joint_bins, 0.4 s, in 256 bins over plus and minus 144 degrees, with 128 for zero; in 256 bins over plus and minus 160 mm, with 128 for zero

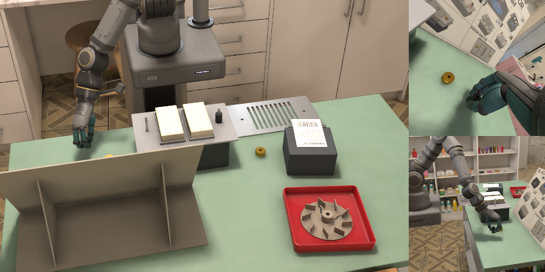R joints -4 34 -45 123 112 22 -101, 420 -252 822, 0 1 -100, 84 -55 0, 11, tips 13 27 104, 20 50 105, 5 51 105. Torso joints 513. Base. Camera 1562 -182 1748, -75 16 -64, 21 98 0

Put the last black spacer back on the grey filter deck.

117 115 122 129 96 128 150 0 128 131 127 128 127 128 128 128 128 128 128 128 128
